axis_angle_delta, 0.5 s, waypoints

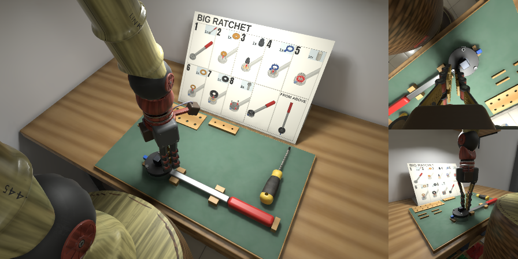R 327 37 65, -1 0 -100, 58 81 0, 8. Camera 18 -244 654, 56 35 -75, 47 -88 -6

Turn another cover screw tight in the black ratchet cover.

position: -0.6 -0.3 0.1; rotation: -0.01 0.00 -1.00 67.5; gripper: 0.0
